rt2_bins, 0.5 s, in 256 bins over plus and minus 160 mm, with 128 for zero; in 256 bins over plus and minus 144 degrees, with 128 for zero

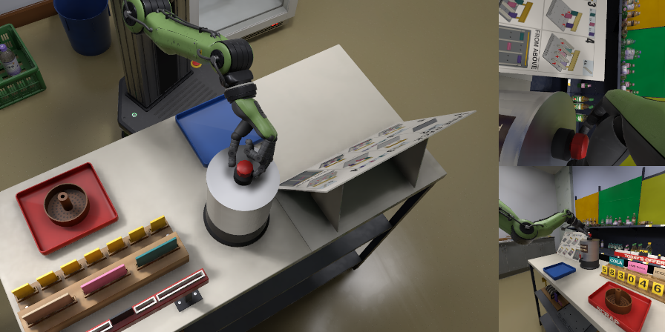R 650 -453 1112, 22 -73 -64, 96 28 0, 24, tips 15 20 125, 15 74 126, 7 43 74, -10 40 66. Base. Camera 918 -890 2058, -24 41 -88, 76 64 9

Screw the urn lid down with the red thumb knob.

0 128 128 128 128 128 128 223 128 135 128 128 122 128 128 128 128 128 128 128 128 128 128
